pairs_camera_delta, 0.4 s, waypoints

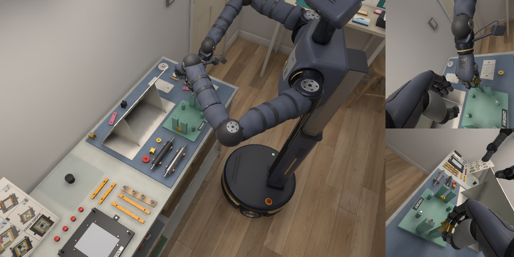R 22 -210 1395, -4 59 81, -56 66 -50, 17, tips 15 30 124, 21 62 125, 4 62 125, -12 57 122, -28 59 109. L -22 -219 1220, -3 57 82, 26 80 -55, 35, tips 15 -22 124, 22 -72 125, 4 -72 125, -13 -72 122, -28 -74 109. Base. Camera 1194, 4 -57 -82

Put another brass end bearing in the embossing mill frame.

R: position x=+0 y=+22 z=+6 rotation rx=+0.1 ry=-2.9 rz=-4.2 grip=-15 thumb thumb_x=+0 thumb_y=+10 thumb_z=-3 index index_x=+1 index_y=-6 index_z=-2 middle middle_x=+0 middle_y=-3 middle_z=-1 ring ring_x=+0 ring_y=+1 ring_z=+0 little little_x=+0 little_y=+0 little_z=+0 | L: position x=+0 y=+0 z=-1 grip=+1 thumb thumb_x=+0 thumb_y=+1 thumb_z=+0 index index_x=+0 index_y=+0 index_z=+0 middle middle_x=+0 middle_y=+0 middle_z=+0 ring ring_x=+1 ring_y=+0 ring_z=+0 little little_x=+0 little_y=+0 little_z=+0 | base forward=+0 left=+0 turn_left=+0.0
